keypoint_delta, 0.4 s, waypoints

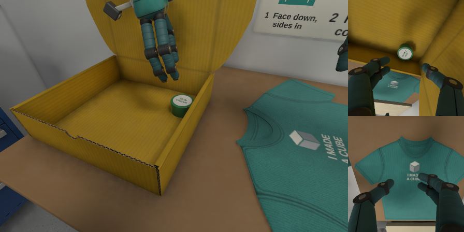R 241 93 196, -1 100 0, 35 0 94, 51, tips 0 -34 146, 12 34 147, -12 33 147. L -5 140 332, 29 96 -4, 14 0 99, 68, tips 0 43 146, 12 -42 146, -12 -42 147. Base. Head 20 40. Camera 1040, 0 64 77, 100 0 0

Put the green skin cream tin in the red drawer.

R500500500499501496502501505i500500500m500500501 L524594494500501504498501495t500500500i500500500m500500500 B500500500
